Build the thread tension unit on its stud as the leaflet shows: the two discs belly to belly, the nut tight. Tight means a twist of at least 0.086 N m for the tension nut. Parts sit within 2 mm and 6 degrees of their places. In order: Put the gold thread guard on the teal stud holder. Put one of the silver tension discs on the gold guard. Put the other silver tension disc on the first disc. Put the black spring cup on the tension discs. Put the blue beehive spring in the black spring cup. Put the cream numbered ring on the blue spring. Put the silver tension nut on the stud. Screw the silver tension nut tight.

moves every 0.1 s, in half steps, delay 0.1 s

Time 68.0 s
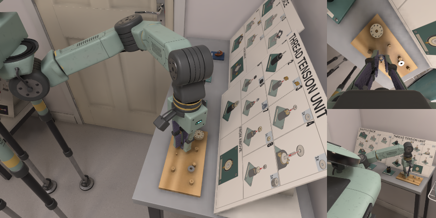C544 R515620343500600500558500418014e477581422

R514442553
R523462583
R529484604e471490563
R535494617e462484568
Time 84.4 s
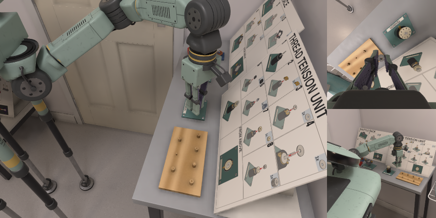C544 R525607369500600500568500573016e464565435

R511500573500430500500e481510539
R509502563500440500500e487518537
R507506551500452500500
R505508530500470500500
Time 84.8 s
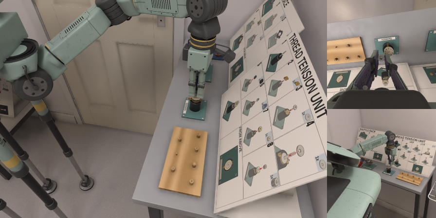C544 R527607382500600500530500595016e461567441

R502510516500484500500
R500508506
hold
hold
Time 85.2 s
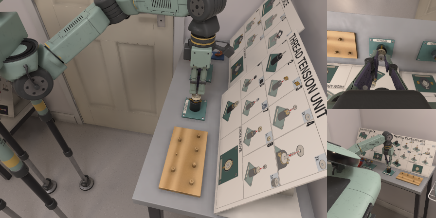C544 R527609387500600500515500599016e460567444

hold
R500504500
R500506500
R500508500
R499508498
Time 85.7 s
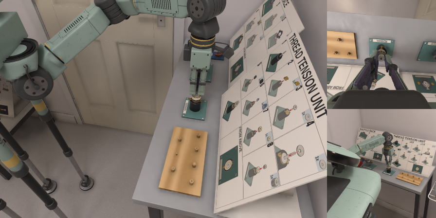C544 R527610387500600500516500599016e460567444

R500508500
R500506500
R500504500
hold
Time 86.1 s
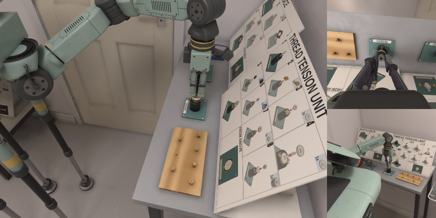C544 R527611386500600500516500599016e460568444

hold
R500502500500514500500
R500502500500534500500
R500502500500562500500
R500502500500586500500
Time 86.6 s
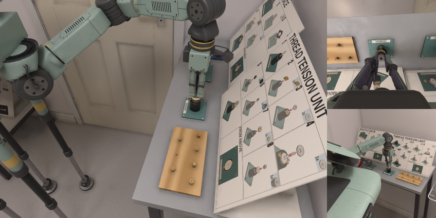C544 R527612386500600500533500594016e460569445

R500502500500598500500
R500502500500598500500
R500502500500598500500
R500502500500600500500
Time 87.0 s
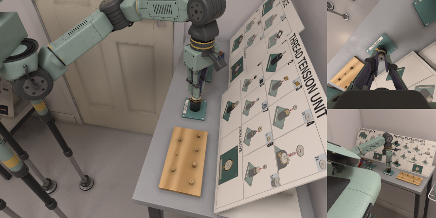C544 R527612386500600500588500548016e462573445

R500502500500598500500
R500502500500598500500
R500502500500600500500e501498497
R500502500500598500500
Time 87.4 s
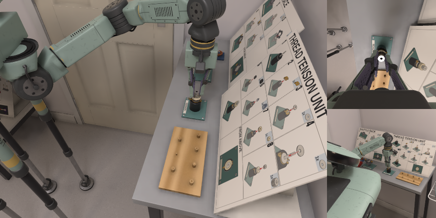C544 R527612386500600500597500475016e464578445

R500502500500598500500
R500500500500598500500e502504499
R500500500500600500500e494486500
R500500500500600500500
